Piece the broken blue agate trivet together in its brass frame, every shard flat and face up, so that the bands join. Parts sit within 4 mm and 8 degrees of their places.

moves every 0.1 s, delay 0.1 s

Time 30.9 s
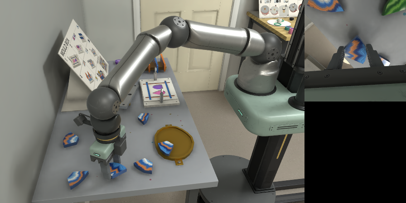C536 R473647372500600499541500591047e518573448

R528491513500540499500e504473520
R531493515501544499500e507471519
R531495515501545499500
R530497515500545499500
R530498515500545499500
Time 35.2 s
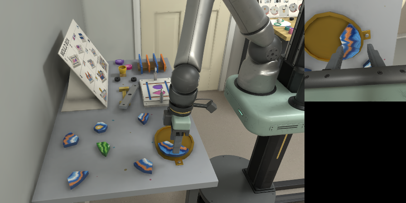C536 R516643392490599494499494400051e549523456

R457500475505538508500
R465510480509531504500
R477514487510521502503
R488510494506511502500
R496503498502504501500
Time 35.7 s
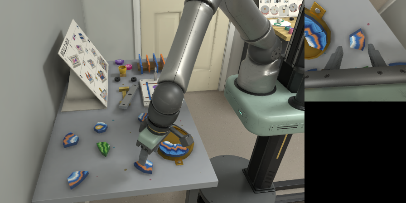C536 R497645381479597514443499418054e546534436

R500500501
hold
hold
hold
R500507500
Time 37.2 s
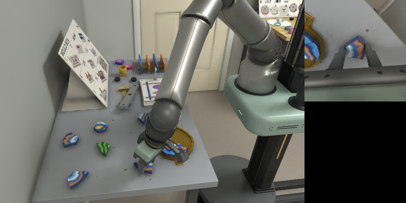C536 R496653380478596516440500420043e544539431

hold
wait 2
R500490500
R500480501500498500500
R505479505500490500500
R512484509500481500500e508480519
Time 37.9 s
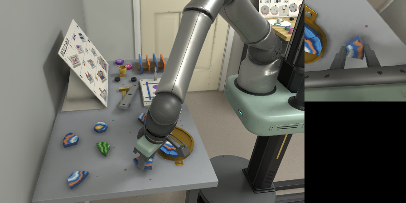C536 R496648381478596515443500418039e545537433

R519487514500470500500e511476527
R524490518500461500500e514474532
R527494520500457500500e514475533
R527496520500456499500e512479533
R527498520500457499500e509484534
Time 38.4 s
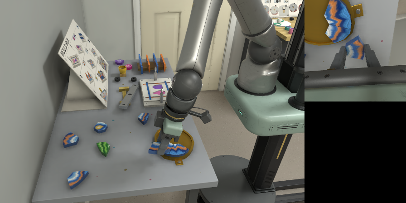C536 R508642390473596498507500400039e552524448

R526500520500457500500e505488535
R526502520500456500500e500493536
R526504520500457499500e495499538
R524506518500460499500e490505537
R521508516500465500500e486509535
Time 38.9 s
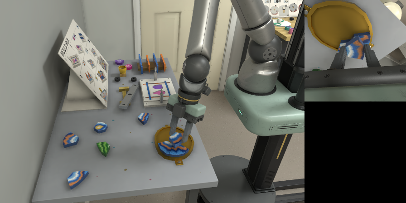C536 R521642400482596480573500432039e554518467

R516510512500473500500e485511526
R511510508500482500500
R506506503500491500500
R502502501
hold
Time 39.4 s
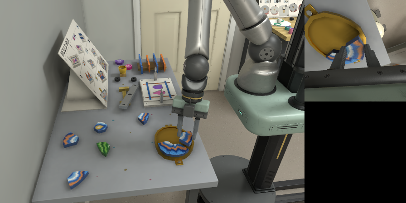C536 R529647406492596474595500470039e548522479

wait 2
R500501500500499500500
R500503500
R499505501501500499500
R500505500
R500505500500500500500
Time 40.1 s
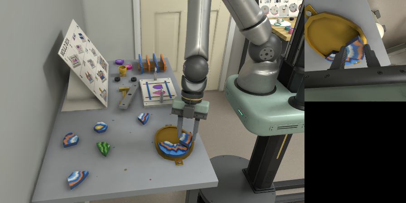C536 R529648406493596474596499471039e547523478

R501505500
R500506500
R500506500
R500504499
hold
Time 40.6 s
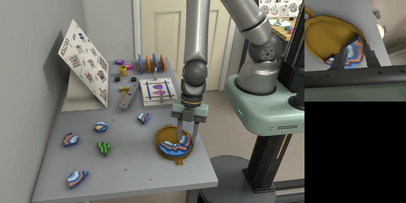C536 R529651406493596474596499471039e546524476

hold
R500500500
hold
R500500500500500500510
R500499500500500500504
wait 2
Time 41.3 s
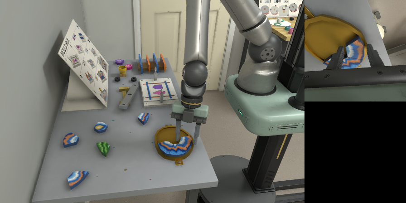C536 R529652406493596474596499471049e546524475

R500498500
R500494500
R499490502
R495487505501501502500
R488486511502501504500
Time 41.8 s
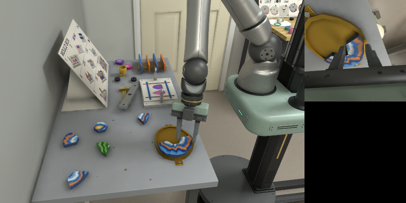C536 R529649406493596474596499471043e547523477

R479486519503500506500
R470487527504500506509
R464490532506500505500
R460494535508500502500e494508524
R459499536509500498500
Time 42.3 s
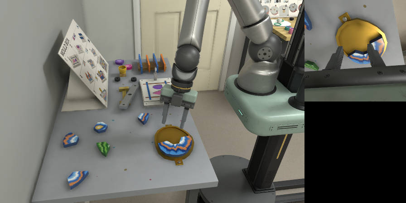C536 R516642418483597481595511470052e553519485

R460502535508500494500
R464506531508500491500
R470509527508500490500
R479511519506500492500
R487510513504500495500
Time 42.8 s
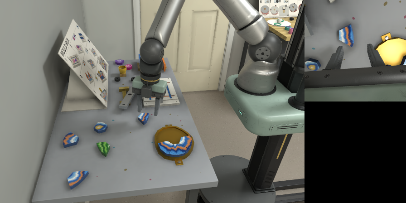C536 R495644435495600496596503472052e541531497

R494506506
hold
R500500499500500500500
hold
hold
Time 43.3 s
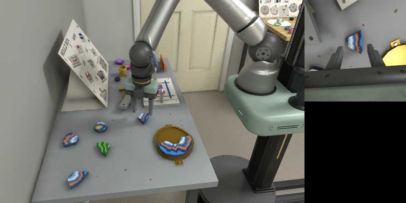C536 R492646439500600500596500472052e537536497

R500506500
R500513500
R500515500e492509501
R500513499500499500500
R500509500
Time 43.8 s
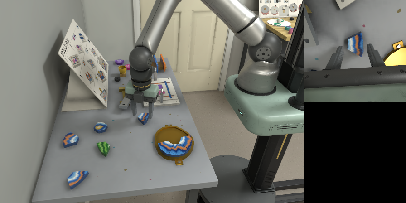C536 R492651439500600500596500472052e535538497

R500505500
hold
hold
R500500500500500500481
hold
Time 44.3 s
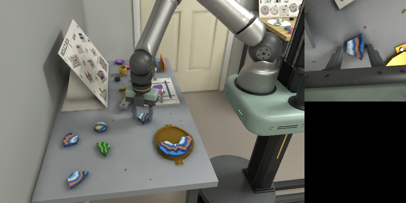C536 R492654439500600500596500473052e534540497

hold
hold
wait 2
R500490500
R500480499500502500500
R502481497500510500500
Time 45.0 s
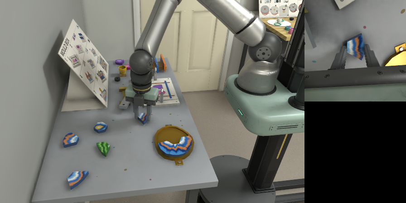C536 R492652439500600500596500473037e535539497

R504486494500519500500
R506490490500530500500
R509492487500539500500e508486481
R509494485500542500500e508487480
R509495486500543500500e509487478
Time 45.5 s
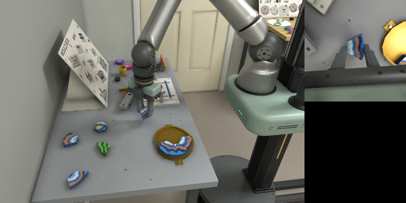C536 R494644434500600500575500434037e540531491

R509496486500543500500
R509497486500543499500
R509498486500543500500
R509499486500543500500
R509500486500544500500e508494480
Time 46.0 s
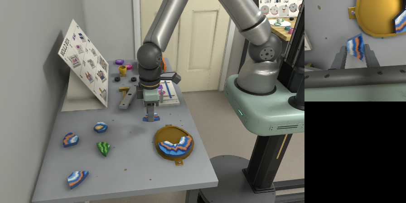C536 R500642427500600500502500400037e545524477

R509501486500544500500e507495480
R509501486500543500500e508495479
R509502485500543500500e508495478
R509504486500543500500e507497478
R509504486500543500500e507497479
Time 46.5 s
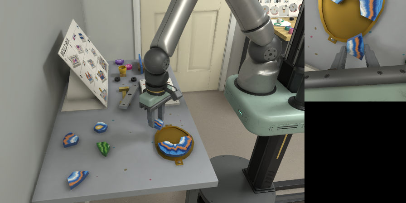C536 R505643419500600500427500432037e549521466

R509505487500539500500e506499480
R507507489500535500500e505500482
R505508491500527500500e502502486
R504508494500518500500
R502505497500509500500
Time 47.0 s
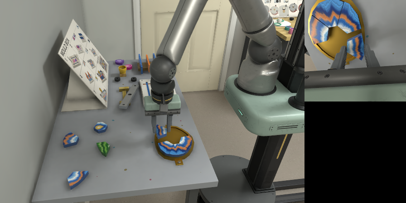C536 R509646412500600500400500494037e552521455

hold
hold
hold
R500501500500499500500
R500502500500498500500
R500504500
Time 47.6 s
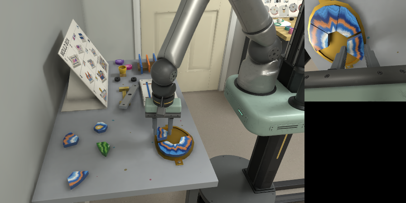C536 R509648411500600500400500502037e552521454

R500505500
R500506500
R500506500
R500505500
R500505500
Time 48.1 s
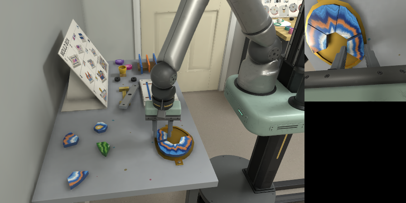C536 R509651411500600500400500501037e550523453

R499505500
hold
R500500500
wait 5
R500500500500500500510
R500500500500500500504
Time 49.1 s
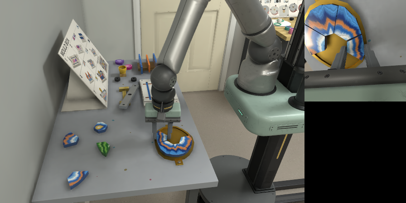C536 R509652411500600500400500501037e549524452

R500499500
hold
hold
R500497500
R500492500
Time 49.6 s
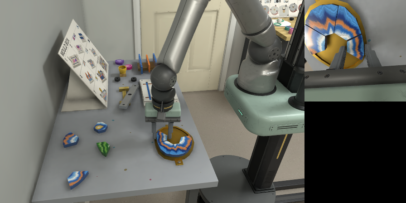C536 R509652411500600500400500501041e550524452

R496488500500500502500
R489487500499500503500
R477486499497501506500
R464486499495501508521
R454487499494501509500
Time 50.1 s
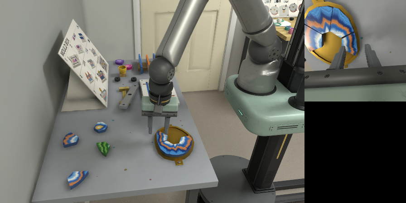C536 R504646411495600498400495501041e552521454

R446489499494502509500
R444491498493502507500e480513511
R443494498493502505500e474518514
R442497499494501503500
R443499498494501500500
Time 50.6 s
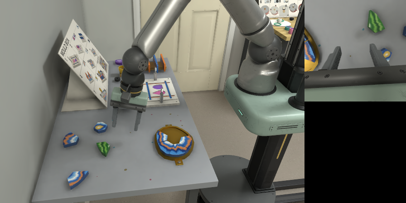C536 R475640410481597486402482506062e544527459

R443501498494501497500
R442504499494501495500
R447506498495501493500
R453507498496500493500
R463508498496500494500
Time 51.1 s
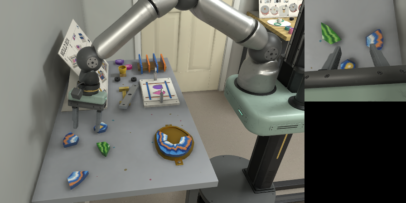C536 R444641409488597477401490509062e524550462

R472509499497500495500
R482506499498500497500
R492503499
R498499501500501500500
hold
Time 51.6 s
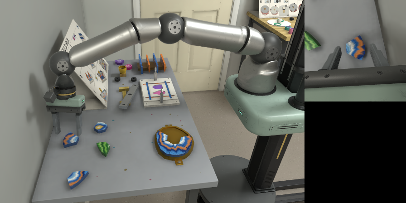C536 R431645409497596472400500509062e516573457

hold
R500506500
R500513501
R500516501
R500514501
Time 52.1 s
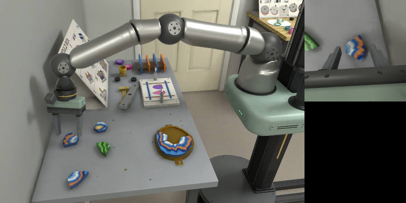C536 R431648409497596473400500510062e515574457

R500510500
R500505500
hold
hold
R500500500500501500481
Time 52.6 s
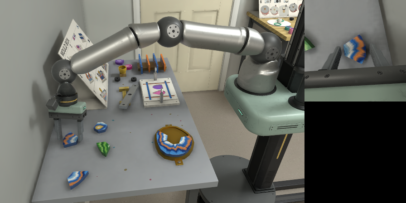C536 R431652409497596473400500510062e515576457

hold
hold
hold
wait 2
R500490500
R502480500
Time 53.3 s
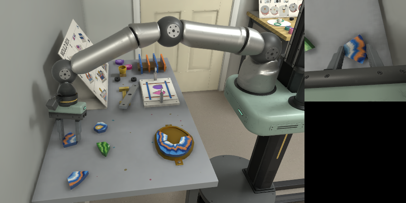C536 R431652409497596473401500511047e515575457

R514479502500505500500e508466513
R528484503500511500500
R541487504500515500500
R549492505500518500500
R556495506500520499500
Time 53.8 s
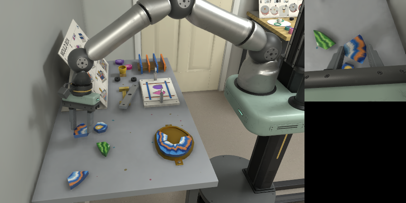C536 R445643410491596474404499529047e522554463

R563496508500522499500
R567498507500524499500e544451493
R569500507500525499500e547458485
R568503507501525499500e550464473
R568504507501525499500e553470466
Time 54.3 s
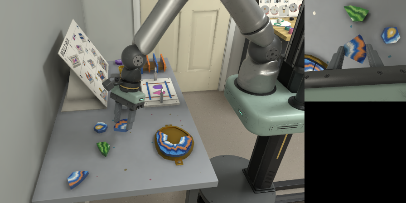C536 R479641415480596479426499568047e546525461

R565505507500524499500e551477467
R559508507500522499500e545484470
R549510506501518499500e535491474
R536511504501513499500e523497479
R522509502501508499500e513500485
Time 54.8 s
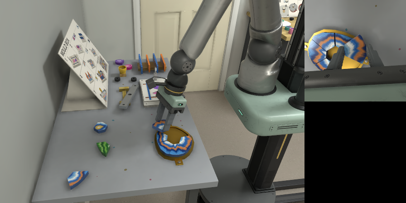C536 R511645418474596489459500591047e571513445

R509505501e505501493
R502502500e501501498
hold
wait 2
R500501500
R501503501
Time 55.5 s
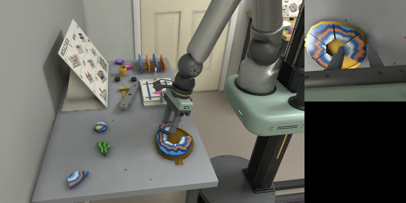C536 R515647419474596491464499593047e574513441

R501505501
R500506500
R500506499
R500505500
R500505501e496503497
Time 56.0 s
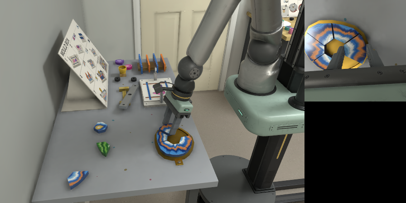C536 R515649419474596491464499593047e572515441

R499505501e496503496
R499504500e497502498
Re499501500
hold
hold
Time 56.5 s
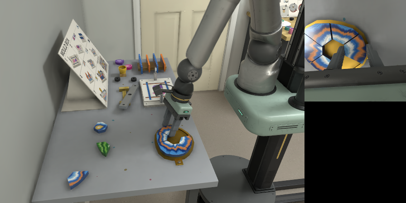C536 R515651419474596490464500593048e571516440

R500501500500500500510
R500501500500500500505
R500500500
hold
hold
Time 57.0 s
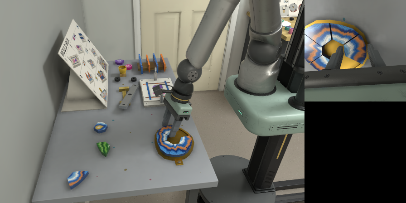C536 R515652419474596490464500593053e571516440

R500496500e505498497
R500492500e510496497
R496489497500499501500e511497497
R490488493500497501500e509498496
R480488485499495502500e503502492
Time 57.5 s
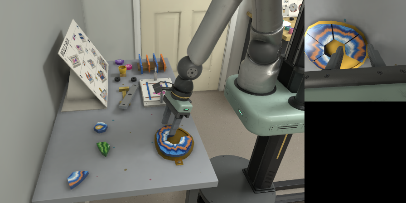C536 R514648419474596490463499593053e574515439

R469488478499493503500e495507489
R458490471499490504500e486511489
R451492465498488504500
R449494463498488504500
R448495463498488504500
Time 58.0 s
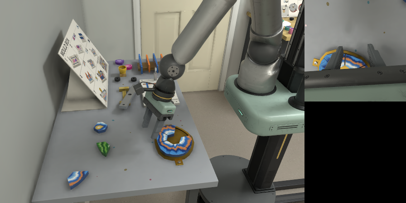C536 R495642405471594484449499586053e569519433

R448496463498488503500
R448498464498487502500
R448501463498487502500
R447502463498488502500
R451504465498488501500
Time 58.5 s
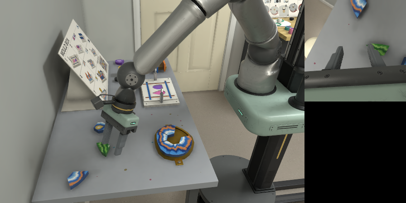C536 R467641384472592474430498571053e552534427

R456506469498489501500
R465508476498492501500
R475509482499494500500
R485506491
R495503497499499500500
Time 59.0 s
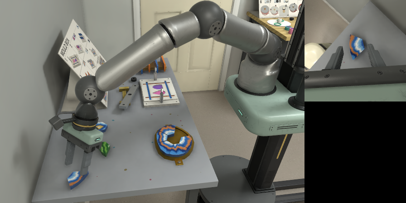C536 R445644369477592467418499557053e536557423

hold
hold
R500507500
R500513500
R500516500
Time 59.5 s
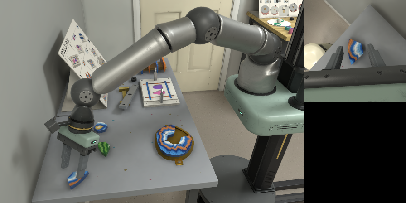C536 R444646368477591466418500557053e534560424

R501514500
R501510500
R500504500
hold
R500500500500500500482
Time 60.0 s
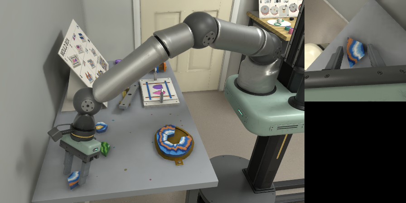C536 R444652368477591466418500557053e533563423

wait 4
R500500500500500500496
hold
hold
R500490500
R502481501500499500500
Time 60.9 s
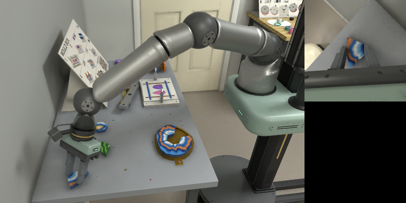C536 R444652368477591466418500557038e533563423

R512480507500495500500
R524485514500489500500
R539488522500482500500
R551491528501476500500
R555493531501474499500
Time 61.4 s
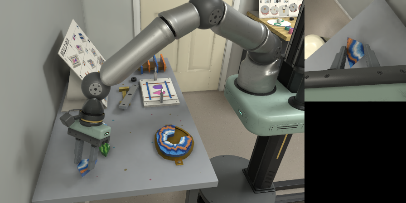C536 R455644374482591463409499542038e538548430

R556495532500473499500
R556498532500473499500
R556499532500474499500
R557501531501473499500
R556502531501473499500
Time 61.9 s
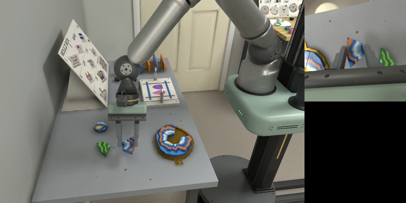C536 R485641392501591459400499494038e545529448

R555503531500474499500
R555504532500474499500
R551506529501476499500e510489518
R545508525501478499500e507493514
R534510520500483499500e503497508
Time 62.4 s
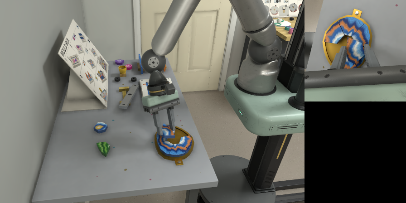C536 R515643408520592465415499448038e553520460

R523510513500489499500
R511506507
hold
R499500500500499500500
hold
